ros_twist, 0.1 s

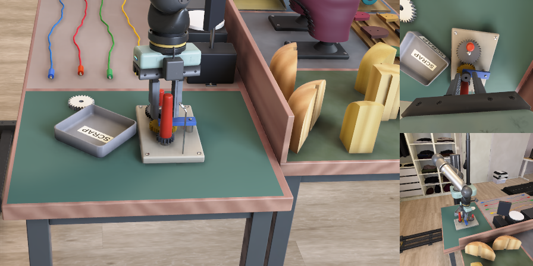R 557 -71 59, 0 -9 -100, 98 20 -2, 27. Camera 426 -1066 642, 17 83 -53, 99 -15 8

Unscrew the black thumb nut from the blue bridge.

twist: {linear: {x: 0.000, y: -0.001, z: 0.000}, angular: {x: 0.00, y: -0.15, z: -1.98}}
gripper: {position: 0.027}
